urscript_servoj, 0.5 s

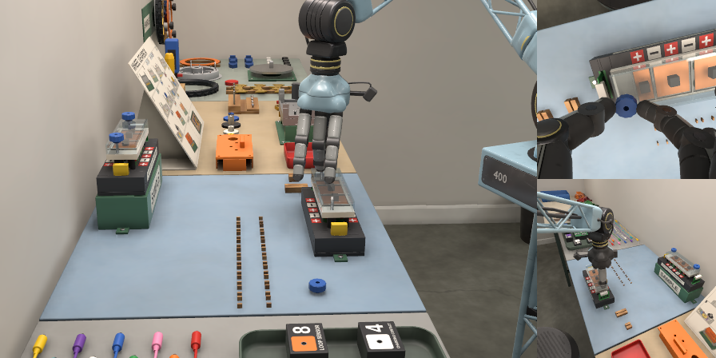R joints 102 56 90 129 -63 69 -32, 433 -290 121, 0 0 -100, 59 81 0, 23, tips 0 -25 176, 30 106 171, 0 22 178, -30 106 171. Torso joints 477. Camera 1043 862 558, -37 -86 -35, -92 39 0
servoj([1.7870, 0.9798, 1.5622, 2.2577, -1.0983, 1.2047, -0.5658])
rq_move(216)
set_thumb([0.000, -0.025, 0.176])
set_index([0.030, 0.106, 0.171])
set_middle([0.000, 0.022, 0.178])
set_ring([-0.030, 0.106, 0.171])
set_torso([0.477])

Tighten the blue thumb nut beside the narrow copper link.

servoj([1.7823, 0.9018, 1.5155, 2.2556, -1.0481, 1.1320, -0.1948])
rq_move(205)
set_thumb([0.000, -0.029, 0.176])
set_index([0.030, 0.109, 0.168])
set_middle([0.000, 0.025, 0.178])
set_ring([-0.030, 0.110, 0.168])
